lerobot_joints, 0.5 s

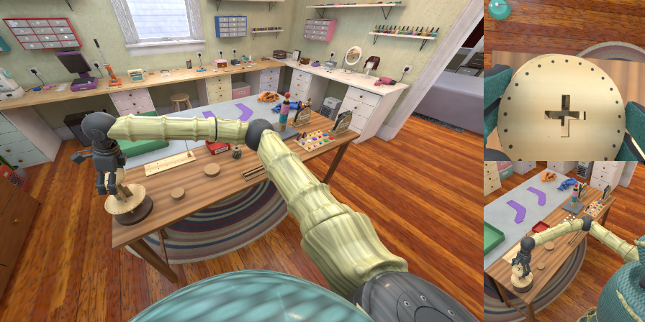R joints 87 5 100 93 86 80 -3, 661 313 202, 4 34 -94, 100 -1 4, 102. Torso joints 592. Base. Camera 130 -26 667, 71 -22 -67, -30 -95 0
{"j1.pos": 87.0, "j2.pos": 5.4, "j3.pos": 100.0, "j4.pos": 92.9, "j5.pos": 86.2, "j6.pos": 80.1, "j7.pos": -2.9, "grip.pos": 91, "t1.pos": 591.9, "forward.pos": 0.0, "left.pos": 0.0, "turn_left.pos": 0.0}

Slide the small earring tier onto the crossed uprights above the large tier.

{"j1.pos": 82.0, "j2.pos": 8.7, "j3.pos": 102.6, "j4.pos": 95.8, "j5.pos": 85.0, "j6.pos": 72.3, "j7.pos": -4.3, "grip.pos": 80, "t1.pos": 592.1, "forward.pos": 0.0, "left.pos": 0.0, "turn_left.pos": 0.0}
